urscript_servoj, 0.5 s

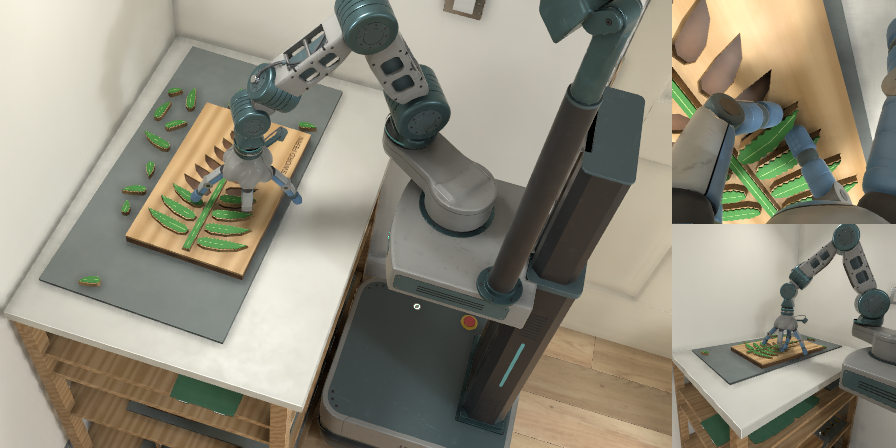R joints 35 -66 22 120 0 36 -79, 490 84 52, 3 2 -100, -34 94 1, 11, tips 0 -15 158, 108 0 150, 0 15 158, -107 0 151. Torso joints 594. Base. Camera 91 1109 1491, 11 -58 -81, -95 -29 8
servoj([0.6099, -1.1519, 0.3774, 2.0961, -0.0043, 0.6340, -1.3750])
rq_move(238)
set_thumb([0.000, -0.015, 0.158])
set_index([0.108, 0.000, 0.150])
set_middle([0.000, 0.015, 0.158])
set_ring([-0.107, 0.000, 0.151])
set_torso([0.594])
set_base([0.000, 0.000, 0.0000])

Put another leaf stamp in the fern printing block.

servoj([0.6098, -1.1519, 0.3817, 2.0972, -0.0041, 0.6288, -1.3748])
rq_move(221)
set_thumb([0.000, -0.020, 0.158])
set_middle([0.000, 0.019, 0.158])
set_ring([-0.107, 0.000, 0.150])
